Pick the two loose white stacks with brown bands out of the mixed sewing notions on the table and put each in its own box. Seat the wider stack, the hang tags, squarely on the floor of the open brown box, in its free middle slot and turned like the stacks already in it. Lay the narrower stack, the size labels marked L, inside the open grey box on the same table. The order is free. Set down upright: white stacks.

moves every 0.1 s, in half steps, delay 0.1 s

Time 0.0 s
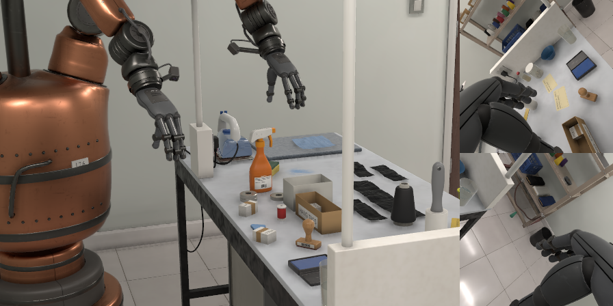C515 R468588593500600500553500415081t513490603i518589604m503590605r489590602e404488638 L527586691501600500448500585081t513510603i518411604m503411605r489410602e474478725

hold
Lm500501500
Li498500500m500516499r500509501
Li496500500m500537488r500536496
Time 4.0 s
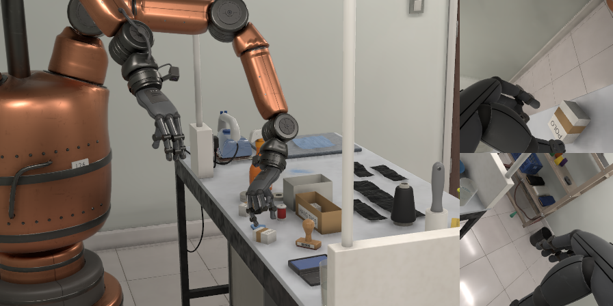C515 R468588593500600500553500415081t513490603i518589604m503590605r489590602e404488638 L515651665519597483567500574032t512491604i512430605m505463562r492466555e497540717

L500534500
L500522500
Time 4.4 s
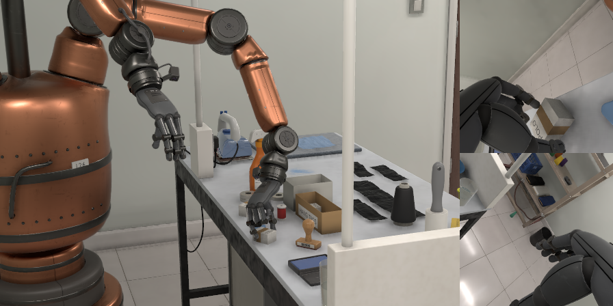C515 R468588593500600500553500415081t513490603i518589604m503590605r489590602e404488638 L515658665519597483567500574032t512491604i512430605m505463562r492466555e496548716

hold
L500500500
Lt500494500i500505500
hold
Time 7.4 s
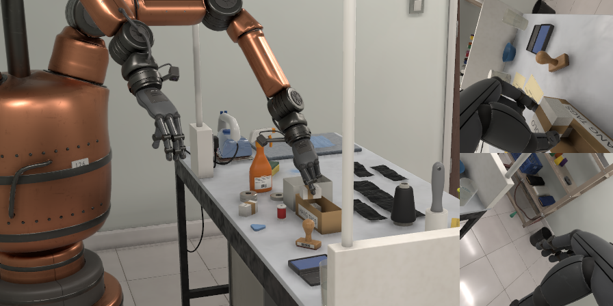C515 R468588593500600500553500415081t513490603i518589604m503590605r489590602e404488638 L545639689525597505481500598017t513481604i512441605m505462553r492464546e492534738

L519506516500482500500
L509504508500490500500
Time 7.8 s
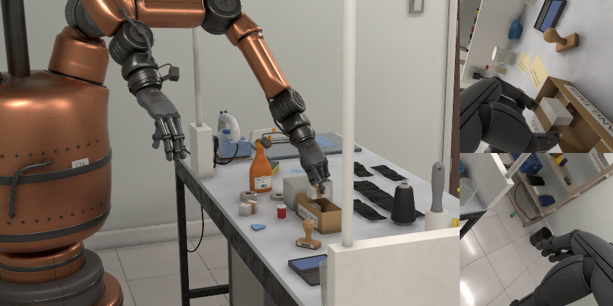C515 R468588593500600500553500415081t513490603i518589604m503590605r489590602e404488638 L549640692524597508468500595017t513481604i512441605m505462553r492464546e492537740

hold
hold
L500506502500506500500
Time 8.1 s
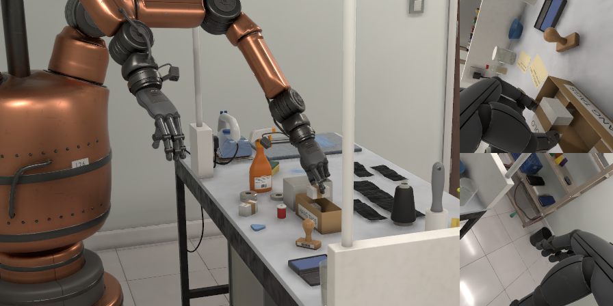C515 R468588593500600500553500415081t513490603i518589604m503590605r489590602e404488638 L549640692524597508468500595017t513481604i512441605m505462553r492464546e491537740

L500516502500510500500
L502528502
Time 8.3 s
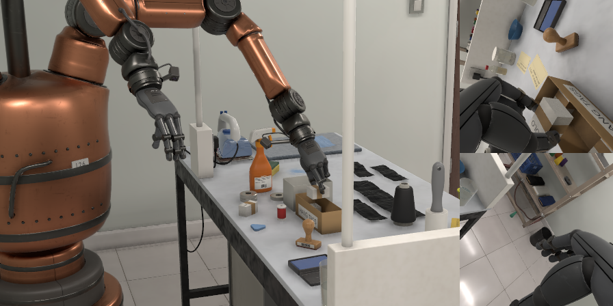C515 R468588593500600500553500415081t513490603i518589604m503590605r489590602e404488638 L549641692525597508470500595017t513481604i512441605m505462553r492464546e492537739

L500536502500502500500
L500540500
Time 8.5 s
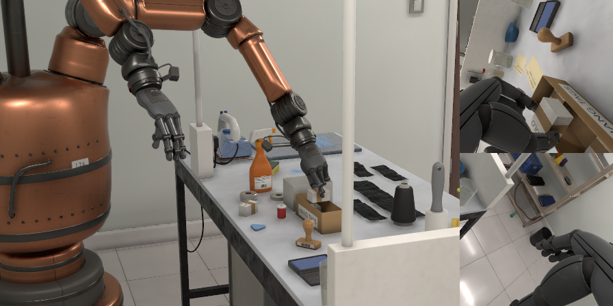C515 R468588593500600500553500415081t513490603i518589604m503590605r489590602e404488638 L549644693525597507473500596017t513481604i512441605m505462553r492464546e492540738

L500540500t500485496
L498538500
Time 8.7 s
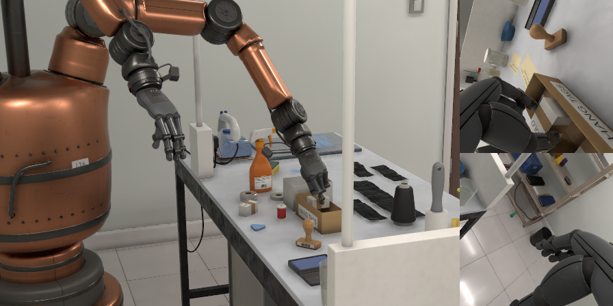C515 R468588593500600500553500415081t513490603i518589604m503590605r489590602e404488638 L549648693525597507473500596017t513481604i512441605m505462553r492464546e492544737

L498532500
L500524500
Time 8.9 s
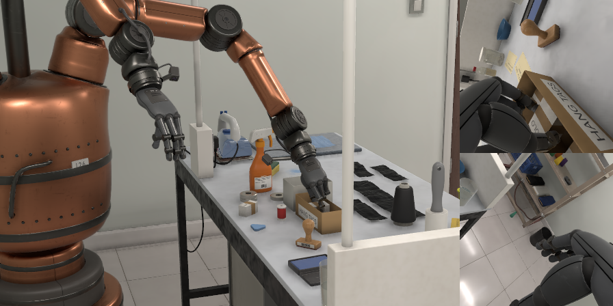C515 R468588593500600500553500415081t513490603i518589604m503590605r489590602e404488638 L549653693525597507473500596017t513481604i512441605m505462553r492464546e491548736

L500518500
L498510500
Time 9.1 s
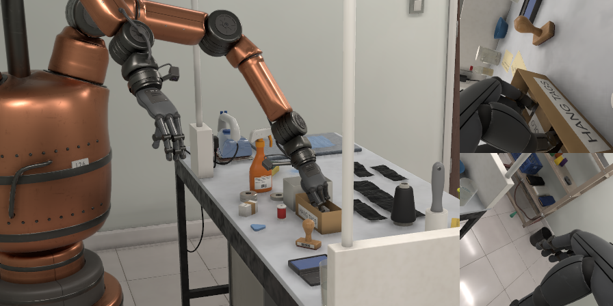C515 R468588593500600500553500415081t513490603i518589604m503590605r489590602e404488638 L549655693525597507473500596017t512481604i512441605m505462553r492464546e491551736

hold
hold
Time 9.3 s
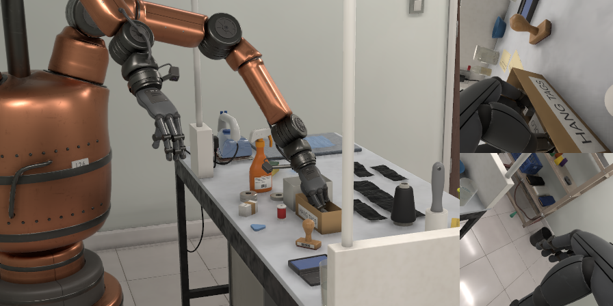C515 R468588593500600500553500415081t513490603i518589604m503590605r489590602e404488638 L549657692525597507473500596017t512481604i512441605m505462553r492464546e491552735

hold
Lt500492499i501508499
Lt501500500i500501500
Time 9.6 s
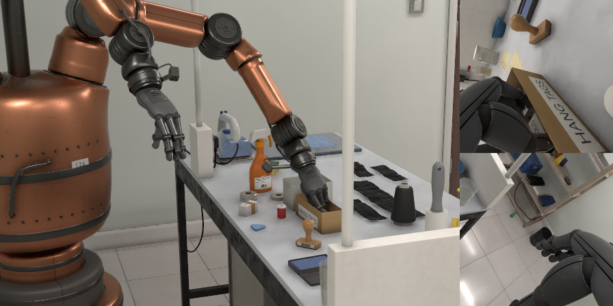C515 R468588593500600500553500415081t513490603i518589604m503590605r489590602e404488638 L549657692525597507473500596017t512481604i512441605m505462553r492464546e491552735

Lt500502500i500498500
Lt500503500i500497500
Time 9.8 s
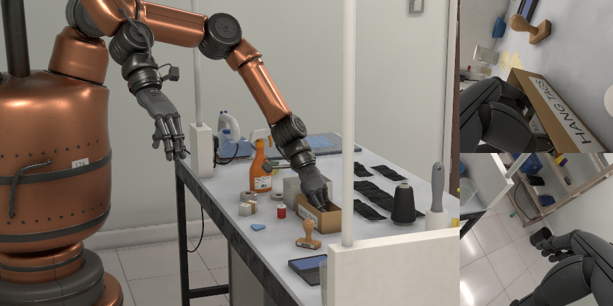C515 R468588593500600500553500415081t513490603i518589604m503590605r489590602e404488638 L549657692525597507473500596019t513482604i512440605m505462553r492464546e491552735

hold
hold
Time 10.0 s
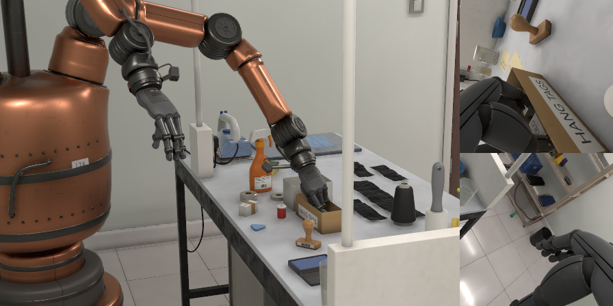C515 R468588593500600500553500415081t513490603i518589604m503590605r489590602e404488638 L549657692525597507473500596021t512484604i512438605m505462553r492464546e491552735

hold
Lt500501500m500500501r500500501
hold
L500498500
hold
Lm500501502r500501502
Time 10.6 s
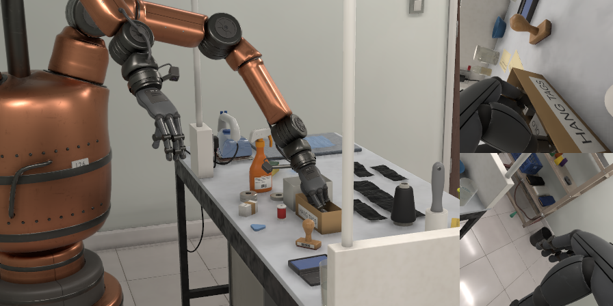C515 R468588593500600500553500415081t513490603i518589604m503590605r489590602e404488638 L549657692525597507473500596022t512485604i512437605m505462554r492464547e491552735

Li500499500m500501504r500501504
Lm500500505r500501504
Lm500500505r500501505
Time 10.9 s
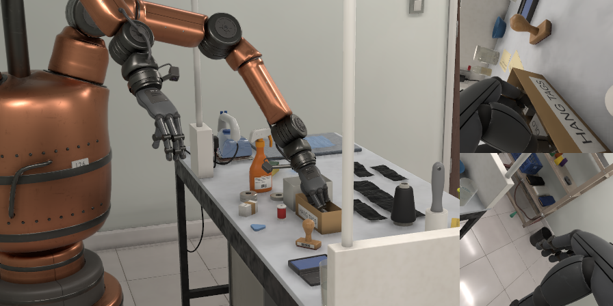C515 R468588593500600500553500415081t513490603i518589604m503590605r489590602e404488638 L549657692525597507473500596022t512485604i512437605m505463556r492465549e491552735

L500492500i501500500m500500504r500501504
L500480500r500501503
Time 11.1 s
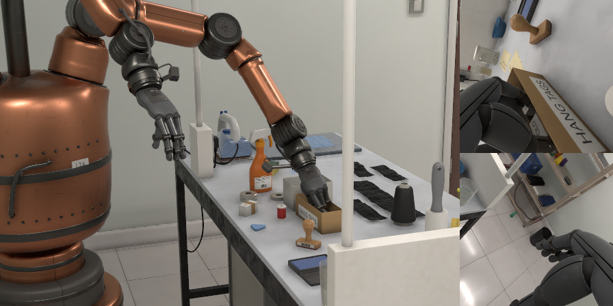C515 R468588593500600500553500415081t513490603i518589604m503590605r489590602e404488638 L549657692525597507473500596023t512485604i512436605m505463559r492466552e491552735

L500464502m500500502
L500450502r500500501
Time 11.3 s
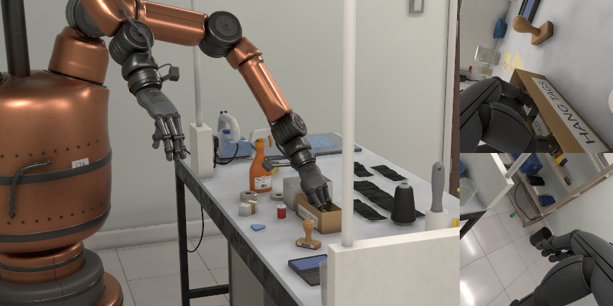C515 R468588593500600500553500415081t513490603i518589604m503590605r489590602e404488638 L549655692525597507473500596022t512485604i513436605m505463561r492466554e491550736

L493446503502494500500
L480452507508486503500
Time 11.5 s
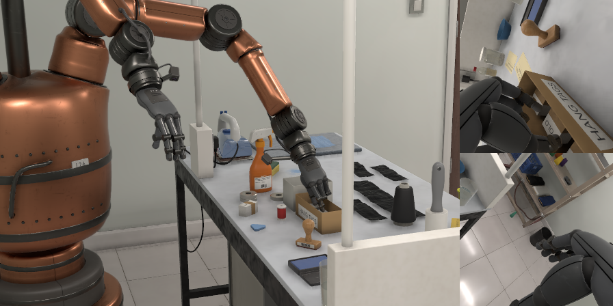C515 R468588593500600500553500415081t513490603i518589604m503590605r489590602e404488638 L549650693525597507473500596022t512485604i513436605m505463562r492466555e491546738

L465462516513476508500
L452470520514468511500
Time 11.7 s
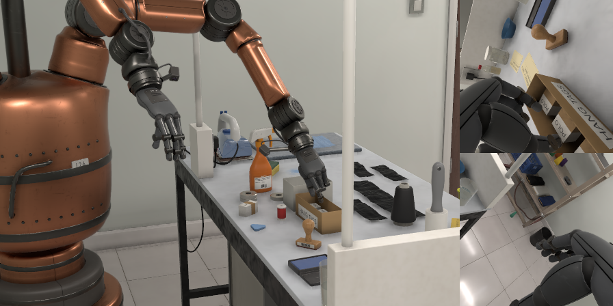C515 R468588593500600500553500415081t513490603i518589604m503590605r489590602e404488638 L547645693524597511468497595022t512485604i513436605m505463562r492466555e491540740

L442478526514464511500e482474541
L435484531512462510500
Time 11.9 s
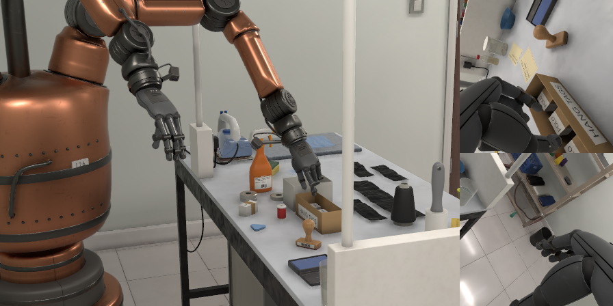C515 R468588593500600500553500415081t513490603i518589604m503590605r489590602e404488638 L542641696518597518458491590022t512485604i513436605m505463562r492466555e490534742

L429488534506462509500
L424492535499464506500
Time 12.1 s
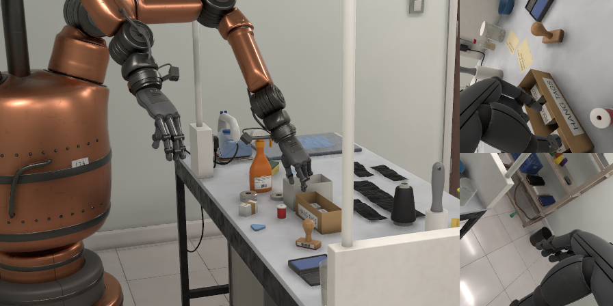C515 R468588593500600500553500415081t513490603i518589604m503590605r489590602e404488638 L535640699511596525446485583022t512485604i513436605m505463562r492466555e487533749

L424496539494470501500
L424502539491474496500e425544588
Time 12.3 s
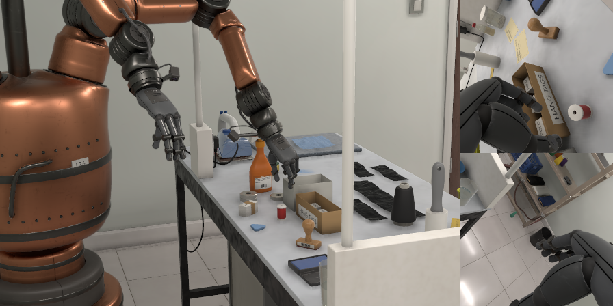C515 R468588593500600500553500415081t513490603i518589604m503590605r489590602e404488638 L527639703505596526435484574022t512485604i513436605m505463562r492466555e483534756

L428506536487480492500
L435510531484486489500
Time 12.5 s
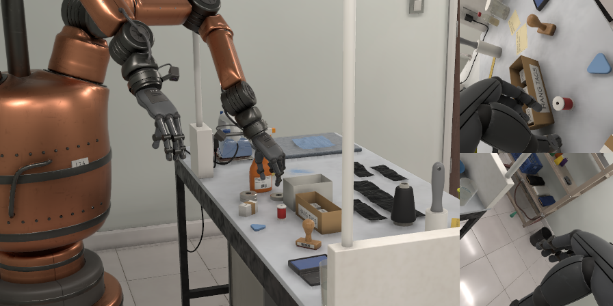C515 R468588593500600500553500415081t513490603i518589604m503590605r489590602e404488638 L518639707504597523428487568022t512485604i513436605m505463562r492466555e475538765

L451512524486492489500
L469516515491496492500
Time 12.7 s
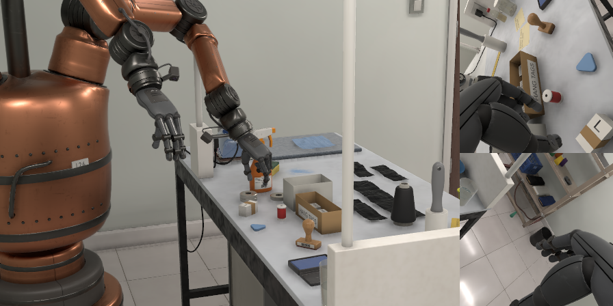C515 R468588593500600500553500415081t513490603i518589604m503590605r489590602e404488638 L511640711507598518424494565022t512485604i513436605m505463562r492466555e465544774

L484514507495500495500
hold
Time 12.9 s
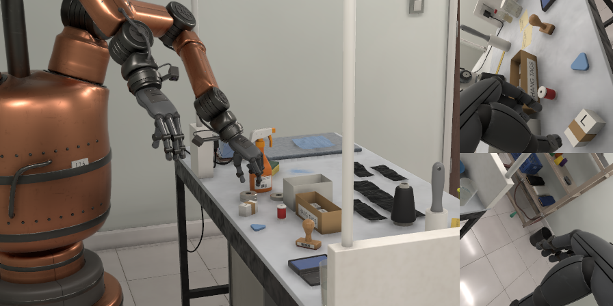C515 R467588593500600500553500415081t513490603i518589604m503590605r489590602e404488638 L508642712510598514423499563022t512485604i513436605m505463562r492466555e459548778

hold
hold
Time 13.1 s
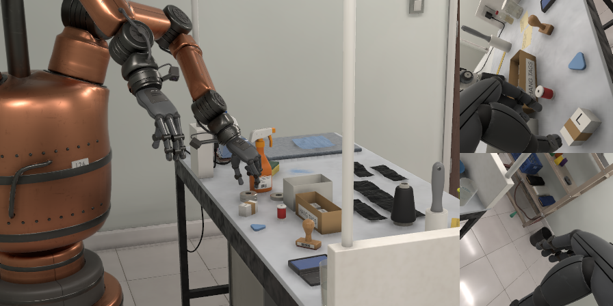C515 R468588593500600500553500415081t513490603i518589604m503590605r489590602e404488638 L507643713511599513423500564022t512485604i513436605m505463562r492466555e457550778

L500512500
L498526502500498500500e490528498
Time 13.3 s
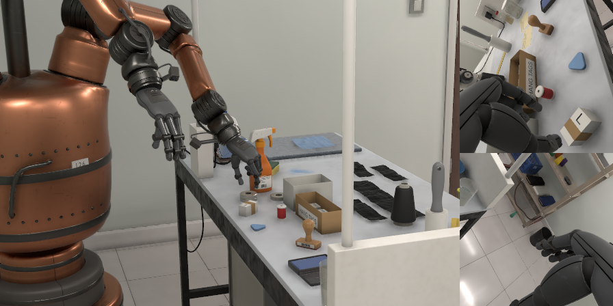C515 R468588593500600500553500415081t513490603i518589604m503590605r489590602e404488638 L507643713511599513423500564022t512485604i513436605m505463562r492466555e457550778

L498542502e487542496
L500552502e490548490
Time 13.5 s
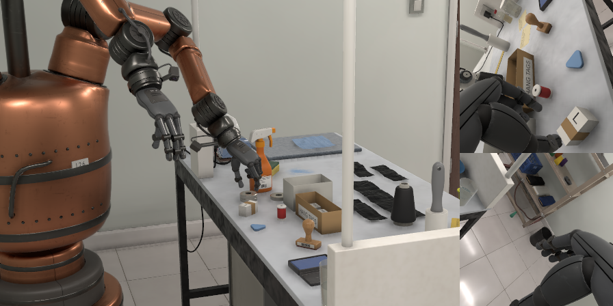C515 R468588593500600500553500415081t513490603i518589604m503590605r489590602e404488638 L507645713511599513423500563022t512485604i513436605m505463562r492466555e456552778

L500552500e492544488
L498546500e494538489
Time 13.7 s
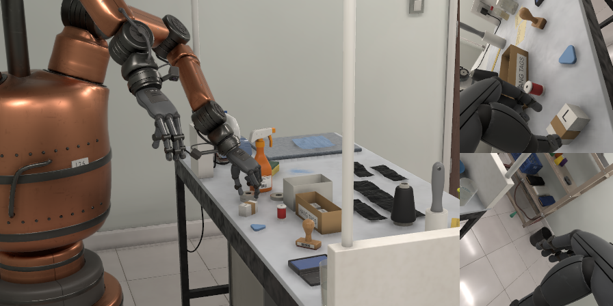C515 R468588593500600500553500415081t513490603i518589604m503590605r489590602e404488638 L507651713511599513422500563022t512485604i513436605m505463562r492466555e455558777

L498534500e496528491
L500522500e497520493
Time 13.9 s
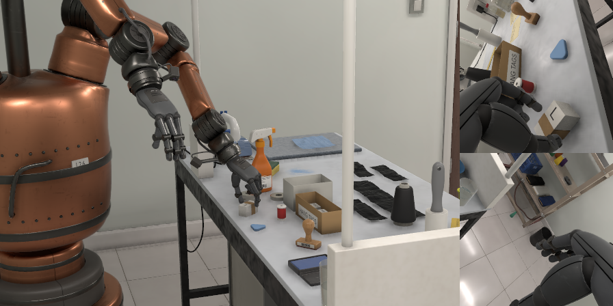C515 R468588593500600500553500415081t513490603i518589604m503590605r489590602e404488638 L507656713511599513422500563022t512485604i513436605m505463562r492466555e454562776

L500510500
hold
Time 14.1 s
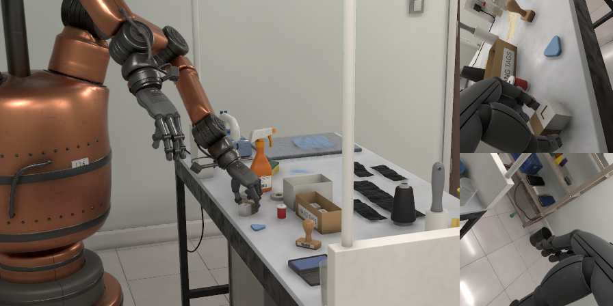C515 R468588593500600500553500415081t513490603i518589604m503590605r489590602e404488638 L507659713511599513422500563022t512485604i513436605m505463562r492466555e454564775

hold
hold
hold
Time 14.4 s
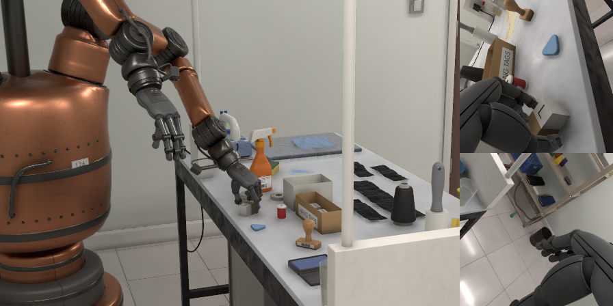C515 R468588593500600500553500415081t513490603i518589604m503590605r489590602e404488638 L507659713511599513422500563022t512485604i513436605m505463562r492466555e454564775

Lt501495500i500505500
hold
Lt500495500i500505500
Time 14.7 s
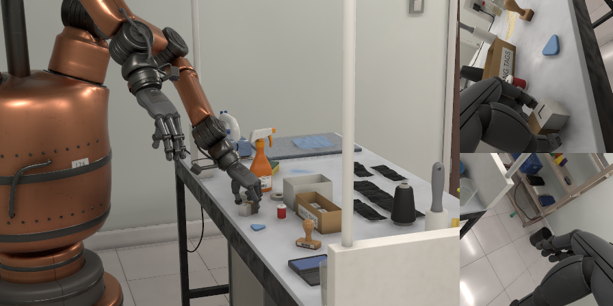C515 R468588593500600500553500415081t513490603i518589604m503590605r489590602e404488638 L507659713511599513422500563019t513483604i513439605m505463562r492466555e454564775

Lt500496500i500505500
Lt500496500i500505500
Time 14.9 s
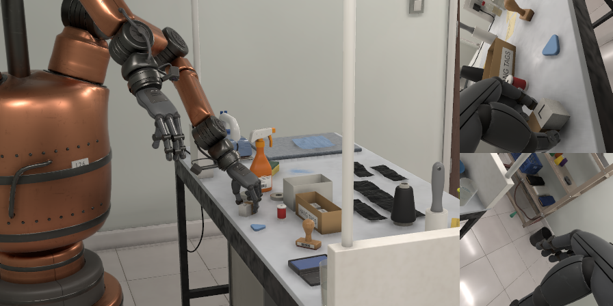C515 R468588593500600500553500415081t513490603i518589604m503590605r489590602e404488638 L507659713511599513422500563015t513480604i513441605m505463562r492466555e454564775

Lt500499500i500501500
Lt500494499i500506499m500500499r500500499
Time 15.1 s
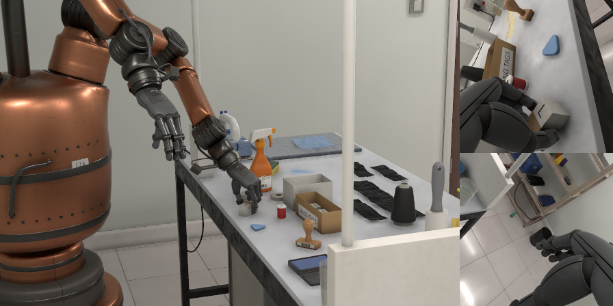C515 R468588593500600500553500415081t513490603i518589604m503590605r489590602e404488638 L507659713511599513422500563012t513478605i513444605m505463562r492466555e454564775

Lt500489497i501510497m500500497r500500497
L500492500t500488497i501511497
L502478500t501490497i502509497m500500497
